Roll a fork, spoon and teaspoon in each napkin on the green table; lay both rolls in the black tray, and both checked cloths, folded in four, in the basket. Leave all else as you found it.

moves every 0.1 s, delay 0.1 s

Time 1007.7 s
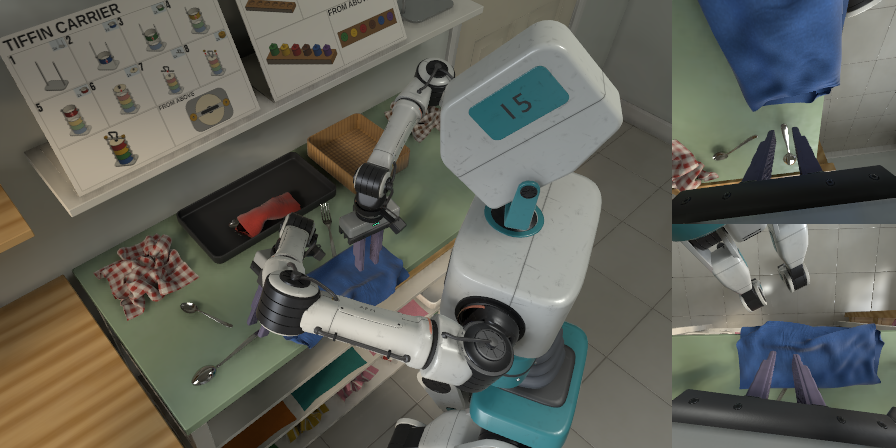C548 R524770464500600500414500449030e559687528 L461781426464588469566500425031e486688380

L497509497
L497508497
L497506498
L498504499
L499502499
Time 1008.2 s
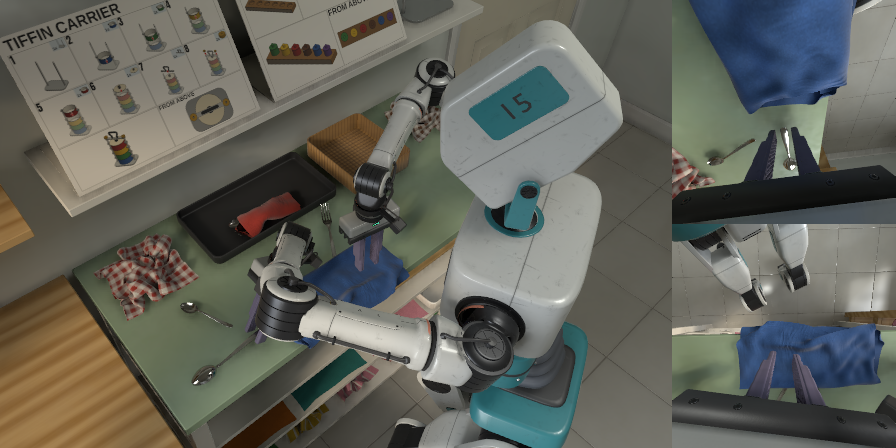C548 R524770464500600500414500449030e559687528 L460786424464588469566501425028e486690379

hold
L500500500
hold
L500500501500500500497
L502501502
L505502503
L506502504
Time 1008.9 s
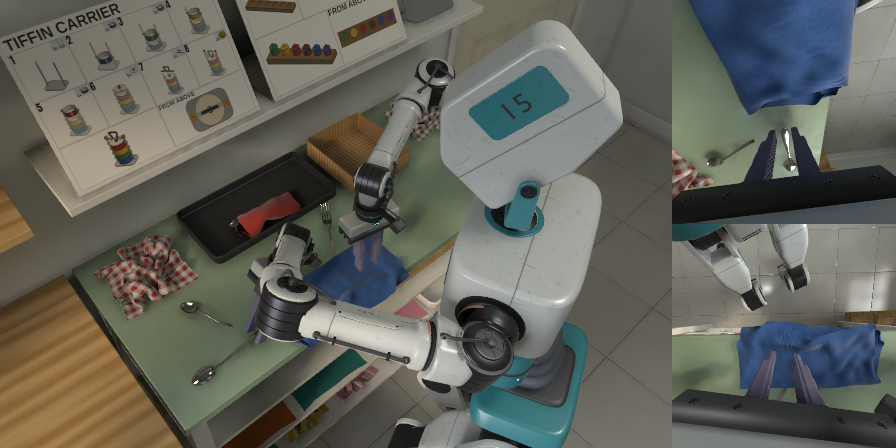C548 R524770464500600500414500449030e559687528 L460786424464588469566501425028e486691379

L506501504500500500497
L504501503
L501501501500500500497
L500500500
hold
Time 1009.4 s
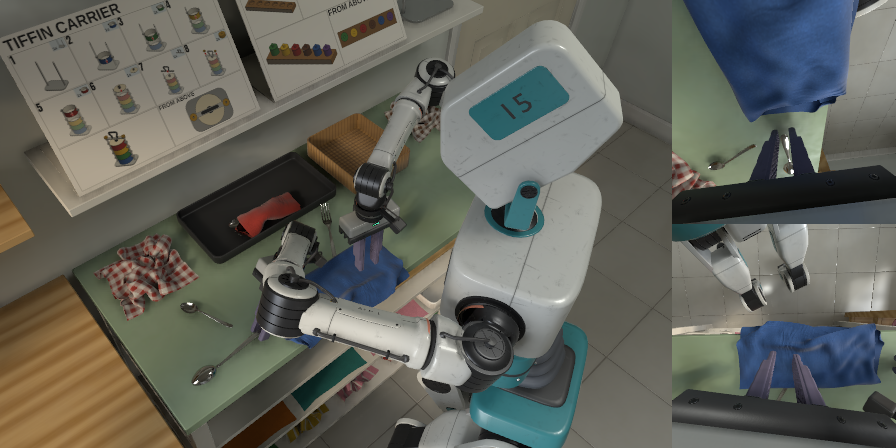C548 R524770464500600500414500449030e559687528 L462787426464588469566501425019e486691381

hold
L500500500500500500497
hold
L500500500500500500497
hold
L500500500500500500497
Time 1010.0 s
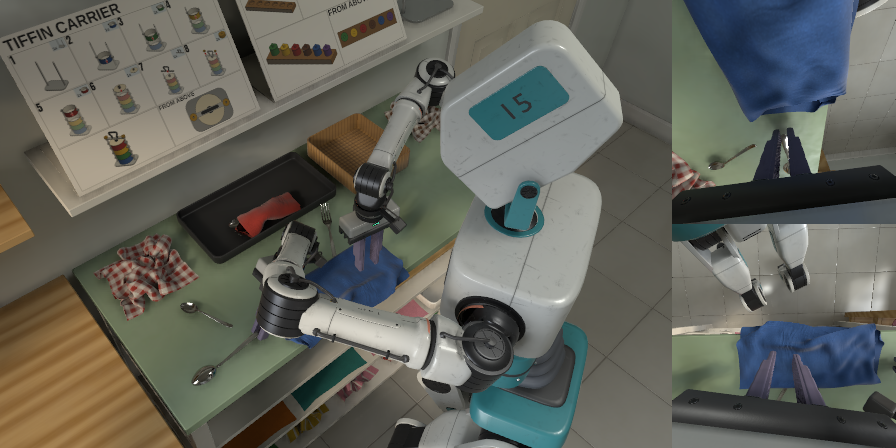C548 R524770464500600500414500449030e559687528 L462787426464588469566501425013e486691381

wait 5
L500498500
L499496499500500499500
L499493499501500498500
L498490499502500498500
L498488499502500499500
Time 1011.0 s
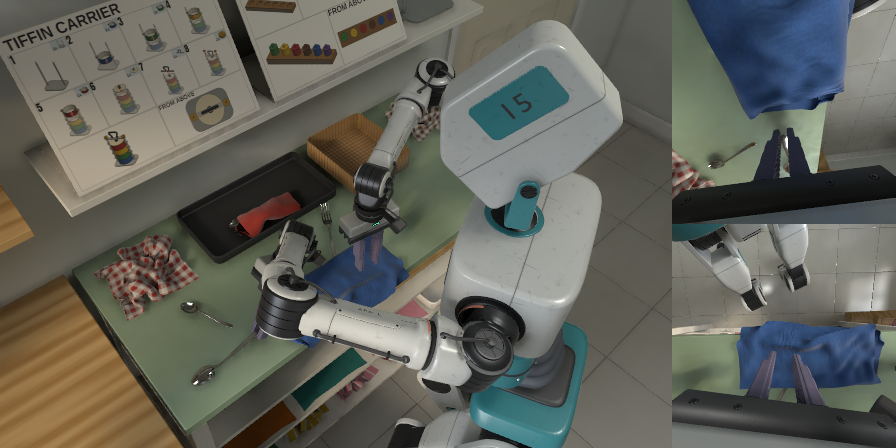C548 R524770464500600500414500449030e559687528 L462785426466589470566501425012e486690379

L498487498502500498500
L498487498
L498487498501500498500
L498487498502500498500
L498487497502500497500
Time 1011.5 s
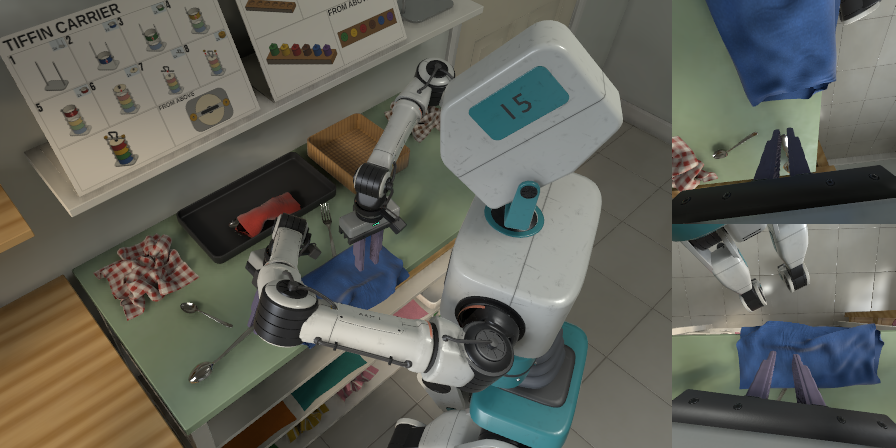C548 R524770464500600500414500449030e559687528 L461778425469591473566501425012e486687374

L497486497502500497500
L495486497503500497500
L494486496504500497500
L494485495504500497500
L495484495503500497500
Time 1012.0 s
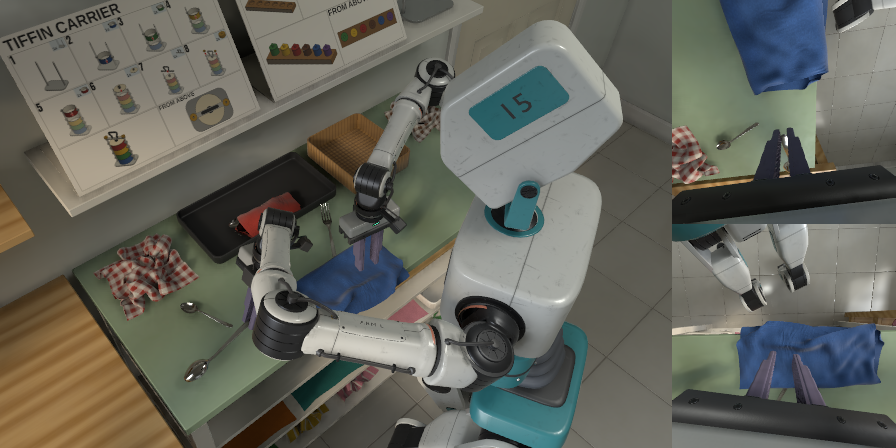C548 R524770464500600500414500449030e559687528 L459771423474594479566501425012e486684366

L495485495503500497500
L494485495504500497500
L494485495504500496500
L494485495504500496500
L494485495504500497500
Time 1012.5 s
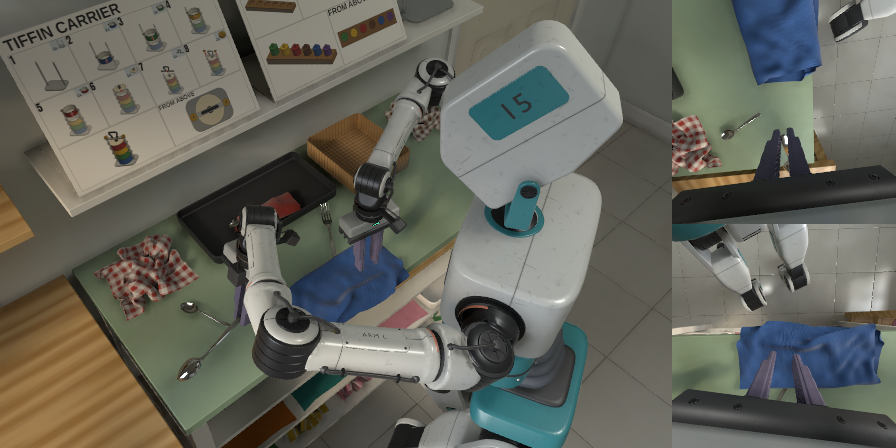C548 R524770464500600500414500449030e559687528 L456762420481597486566502425012e487682358

L495485495504500497500e503495489
L494484495504500496500e503495490
L494484495504500496500
L494486494504500496500
L494486495505500496500
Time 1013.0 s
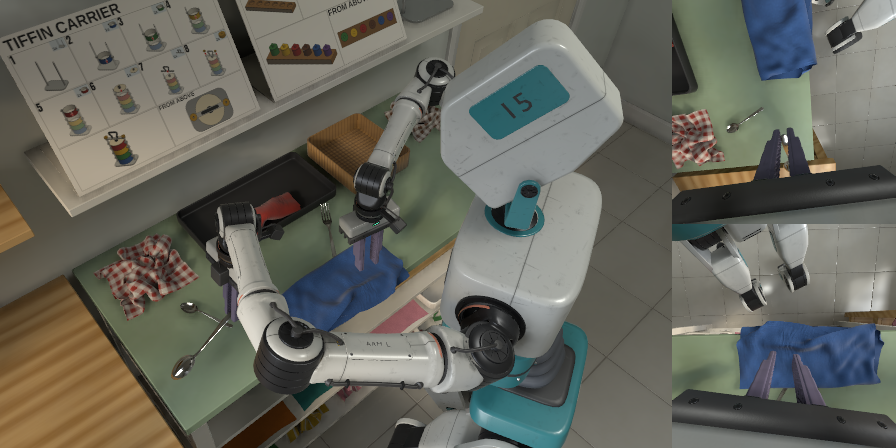C548 R524770464500600500414500449030e559687528 L453754418488599494566504425012e488681352

L493485495505500496500
L493485495505500495500
L494486494505500495500
L494486494506500496500
L494485494505500496500
